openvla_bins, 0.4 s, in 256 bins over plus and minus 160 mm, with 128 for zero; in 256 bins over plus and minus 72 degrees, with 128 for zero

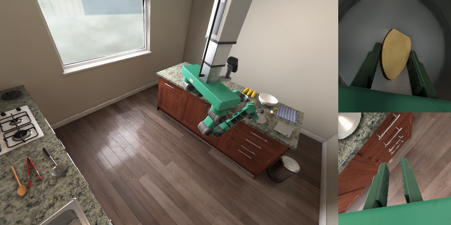R 869 87 1437, 52 55 65, 19 67 -72, 22. L 899 -98 1930, 26 57 78, 49 62 -62, 45. Base. Camera 2066, 10 -74 -66

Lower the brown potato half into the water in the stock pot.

128 128 128 128 128 128 54 128 131 131 128 128 128 157 128 128 128
